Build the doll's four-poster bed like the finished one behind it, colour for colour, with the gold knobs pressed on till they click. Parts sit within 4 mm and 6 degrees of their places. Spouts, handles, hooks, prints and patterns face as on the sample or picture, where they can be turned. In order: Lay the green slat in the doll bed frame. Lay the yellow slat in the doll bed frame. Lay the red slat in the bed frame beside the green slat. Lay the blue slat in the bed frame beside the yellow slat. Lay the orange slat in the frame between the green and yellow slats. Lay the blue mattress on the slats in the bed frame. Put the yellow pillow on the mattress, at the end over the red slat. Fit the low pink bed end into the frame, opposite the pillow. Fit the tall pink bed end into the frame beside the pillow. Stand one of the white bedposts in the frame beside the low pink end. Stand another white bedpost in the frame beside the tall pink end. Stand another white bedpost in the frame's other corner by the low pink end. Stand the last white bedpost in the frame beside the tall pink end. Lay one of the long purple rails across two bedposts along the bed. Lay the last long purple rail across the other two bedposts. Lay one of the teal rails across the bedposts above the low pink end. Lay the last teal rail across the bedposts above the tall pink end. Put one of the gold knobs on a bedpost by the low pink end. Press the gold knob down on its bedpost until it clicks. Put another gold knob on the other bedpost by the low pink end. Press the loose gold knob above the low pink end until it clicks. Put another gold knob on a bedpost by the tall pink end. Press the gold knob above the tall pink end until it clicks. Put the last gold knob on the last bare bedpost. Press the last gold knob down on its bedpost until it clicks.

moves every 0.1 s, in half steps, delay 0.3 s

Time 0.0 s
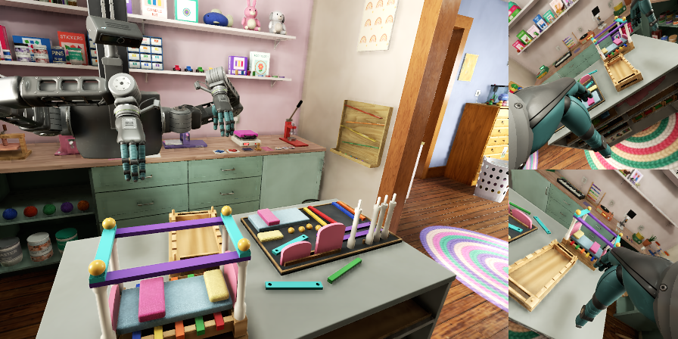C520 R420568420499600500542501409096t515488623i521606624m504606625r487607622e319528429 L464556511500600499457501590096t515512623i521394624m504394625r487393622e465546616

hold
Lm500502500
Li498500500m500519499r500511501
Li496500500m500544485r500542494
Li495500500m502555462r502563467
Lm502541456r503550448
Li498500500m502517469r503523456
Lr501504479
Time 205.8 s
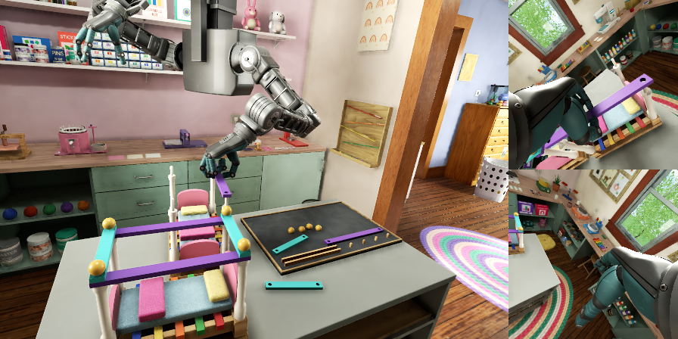C520 R382499463500600501445501417096t515488623i521606624m504606625r487607622e338459554 L475572418497600498596504529007t518469606i518438608m506455563r490457556e543541500

hold
hold
hold
hold
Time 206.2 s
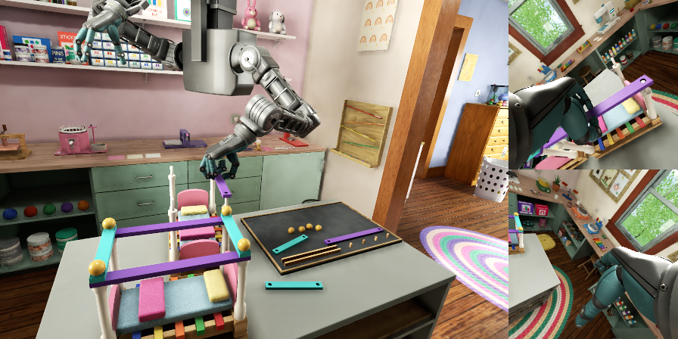C520 R382499463500600501445501417096t515488623i521606624m504606625r487607622e338459554 L475573418497600498596504529007t518469606i518438608m506455563r490457556e543542501

hold
L502500500
hold
L502500499
L500500498
L499498498
L498498500
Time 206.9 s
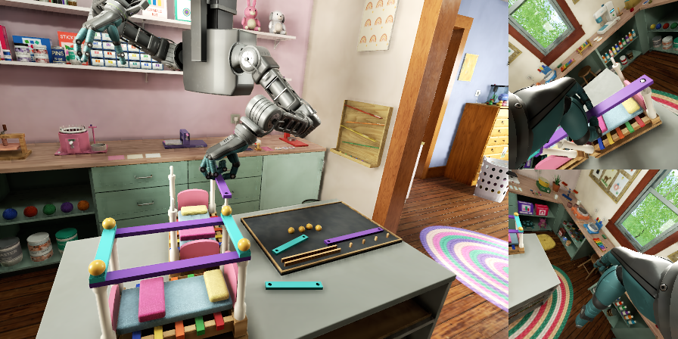C520 R382499463500600501445501417096t515488623i521606624m504606625r487607622e338459554 L475573418497600498596504529007t518469606i518438608m506455563r490457556e543542501

hold
hold
hold
hold
L500502500
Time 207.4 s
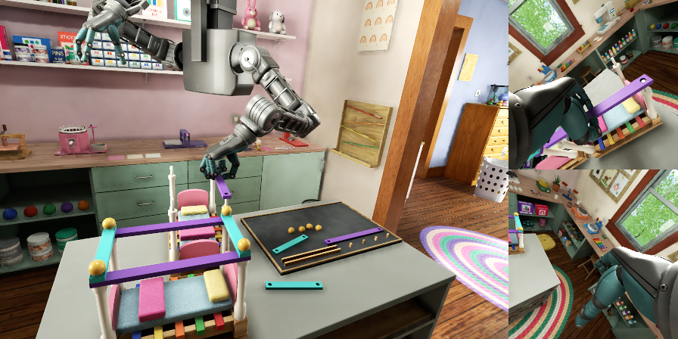C520 R382499463500600501445501417096t515488623i521606624m504606625r487607622e338459554 L475573418497600498596504529007t518469606i518438608m506455563r490457556e543541500

L500506500
L501510502
L502510500
L500510500500500502500
L500510500
L500510500
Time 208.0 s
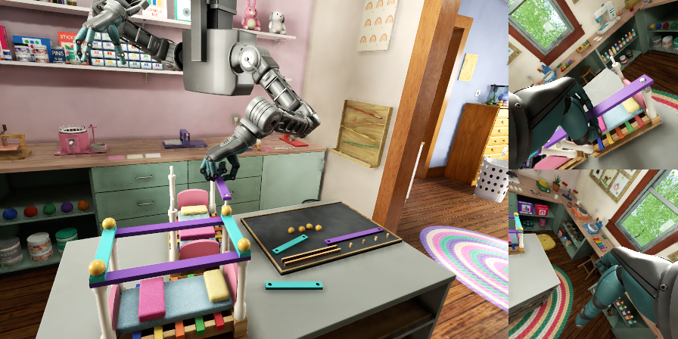C520 R382499463500600501445501417096t515488623i521606624m504606625r487607622e338459554 L475575418497600498596504529007t518469606i518438608m506455563r490457556e543542501

L500510500
L500508500502500500500
L502510500
L500508500500500502500
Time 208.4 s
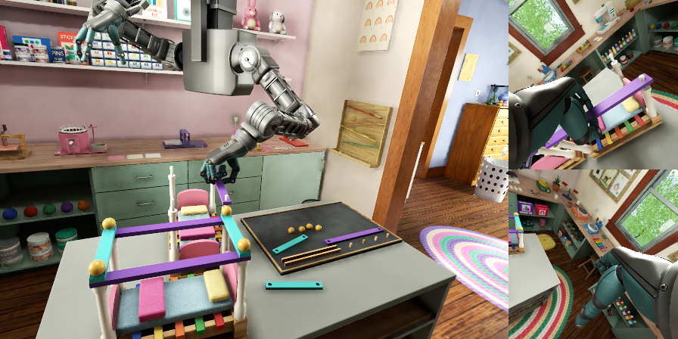C520 R382499463500600501445501417096t515488623i521606624m504606625r487607622e338459554 L475577418496600498595505529007t518469606i518438608m506455563r490457556e542543502

L500510500
L500508500
hold
hold
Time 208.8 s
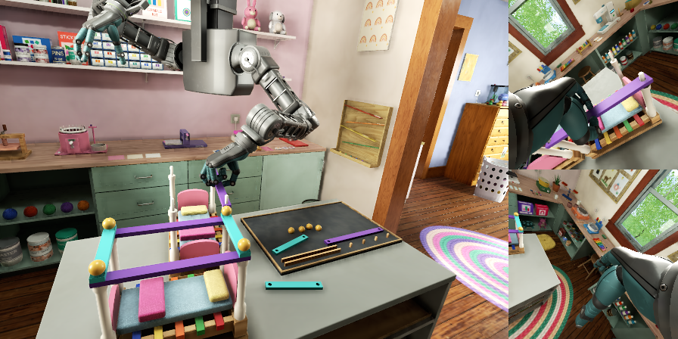C520 R382499463500600501445501417096t515488623i521606624m504606625r487607622e338459554 L475579418495600498595505529007t518469606i518438608m506455563r490457556e542543502

L500500500t500498499i501504499
Lt500499500i500501500
L500498500t500501500i500499500
L500496500t500504500i500497500
L500482500t499506500i499495500
L502468500t500502500i500498500m500501503r500501502
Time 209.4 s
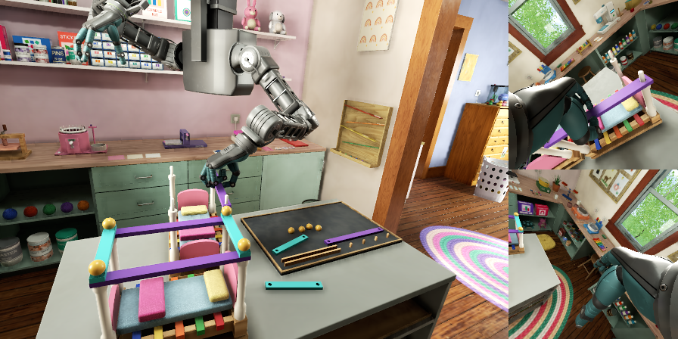C520 R382499463500600501445501417096t515488623i521606624m504606625r487607622e338459554 L476579418495600498595505529007t518469606i518437608m506455563r490457556e542544502

L514466503500496500500t500502500i500497499m500501506r500501505
L527476506500490500500i500499499m500500506r500501505
L545490511500480500500m500500506r500501505
L558500514500474498500m500500505r500501505
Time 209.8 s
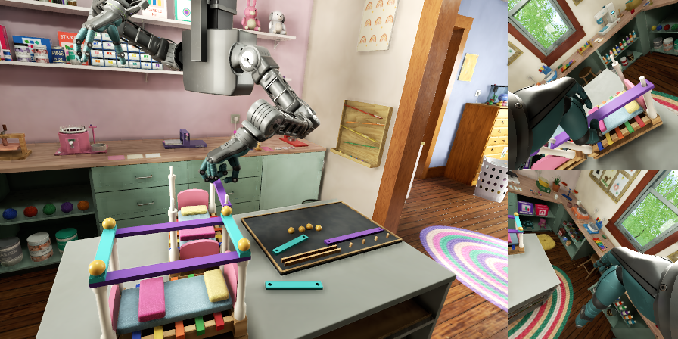C520 R382499463500600501445501417096t515488623i521606624m504606625r487607622e338459554 L476575418495600498595506530014t517473606i518433608m506456565r490457557e543543502

L572510517500470498500r500501504
L578514516500466500500m500500502r500501503
L582520519500464500500
L582522519500464498500m500500501
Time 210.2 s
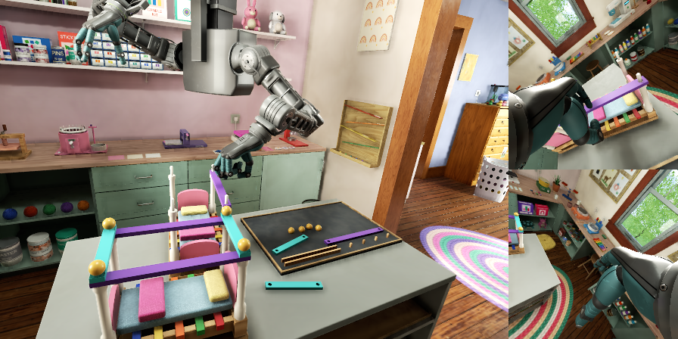C520 R382499463500600501445501417096t515488623i521606624m504606625r487607622e338459554 L487573421496600497589505544015t517474606i517432607m506456573r490459564e548542508

L582522517499464498500
L582522517499464498500
L582524519500464498500
L582524519500464500500
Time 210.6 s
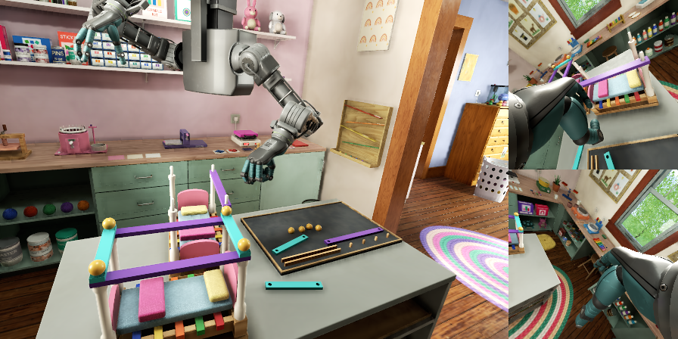C520 R382499463500600501445501417096t515488623i521606624m504606625r487607622e338459554 L505577425497600496574505567015t518474606i517432607m506456574r490460566e551545523

L582526517498464500500
L582528517498464500500
L582530517498464500500
L584530520499464498500
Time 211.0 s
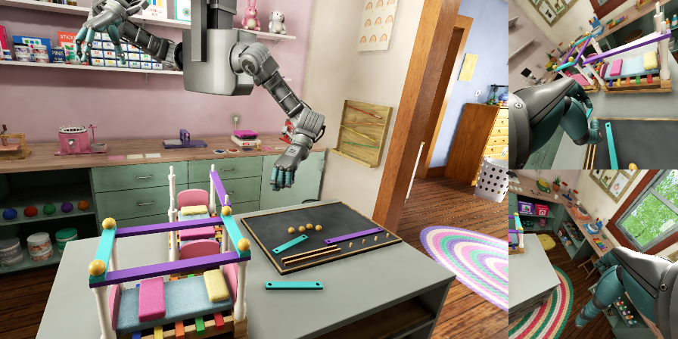C520 R382499463500600501445501417096t515488623i521606624m504606625r487607622e338459554 L523582429498600495553505585015t518474606i517432607m506456574r490460566e551548537

L584532520499464498500
L582534517498464500500
L582536517498464500500
L582536517498464500500
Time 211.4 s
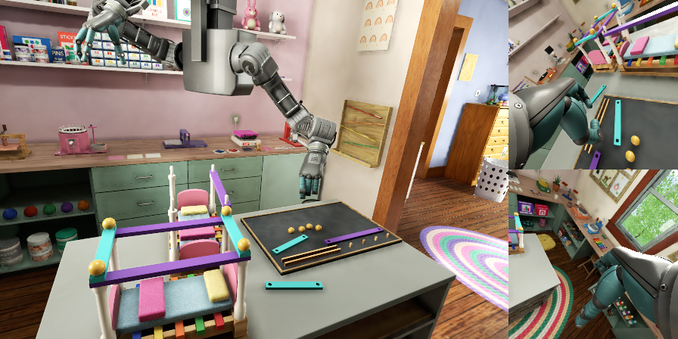C520 R382499463500600501445501417096t515488623i521606624m504606625r487607622e338459554 L542589434500600494528506596015t518474606i517432607m506456574r490460566e548550547

L582536517496464499500e472518514
L582538517496464499500
L582540519498464500500
L584540520498464500500
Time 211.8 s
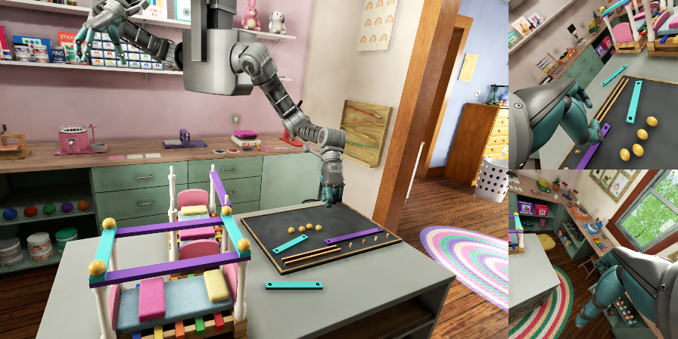C520 R382499463500600501445501417096t515488623i521606624m504606625r487607622e338459554 L560597438501600493501507600015t517474606i517432607m506456574r490460566e544553553

L582542517496466499500
L576548518496468499500
L558550514498474500500
L541548510500482500500
